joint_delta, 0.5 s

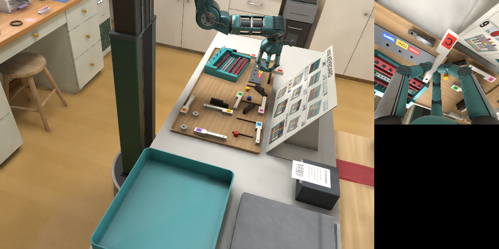R joints -13 9 83 41 -80 104, 431 158 877, 1 5 -100, -8 -100 -5, 8, tips 0 -19 153, 8 5 149, -8 5 149. Torso joints 827. Base. Camera 340 -1119 1575, -14 74 -65, 97 24 7

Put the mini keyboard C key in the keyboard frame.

R475491509485573582492t500518492i489493492m511493493 B500500500
